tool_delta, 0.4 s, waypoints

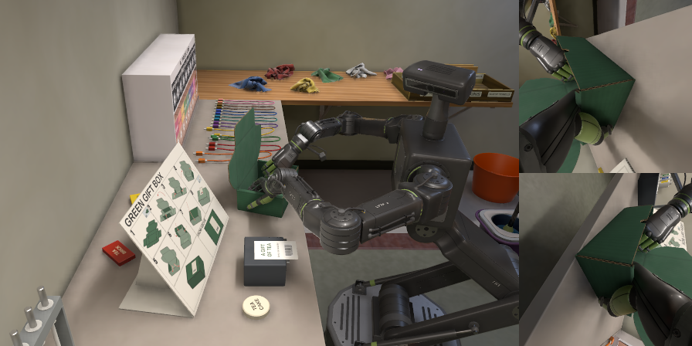R 55 783 1393, -62 72 33, -32 15 -93, 5, tips 13 38 123, 21 58 123, 4 58 123, -12 57 120, -27 63 109. L -13 780 1179, -71 70 9, -30 -19 -94, 7, tips 13 -36 123, 20 -59 123, 4 -58 123, -13 -63 122, -28 -65 109. Base. Camera 804, 1 49 87, 100 -2 0

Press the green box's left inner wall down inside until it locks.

R508502509498497499496t505528486i499493498m500498499r500500500l500500500 L511493513500497500493t502494498i501494501m500496501r500500500l500500500 B500500500
